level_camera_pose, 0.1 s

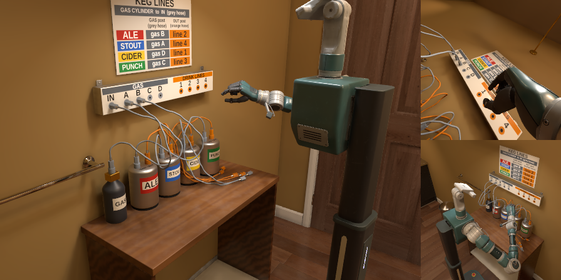R 70 289 1451, -92 30 26, -38 -81 -44, 12, tips 15 27 124, 16 66 126, 6 43 74, -10 41 66, -22 39 59. Base. Camera 727, 0 32 95, 100 -1 0
R517572613408530526462419456012t500500500i500500500m500500500r500500500l500500500 B500500500

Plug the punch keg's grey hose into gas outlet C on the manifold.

R517573612408530527461419456013i500499500r500500499l501500500 B500502502
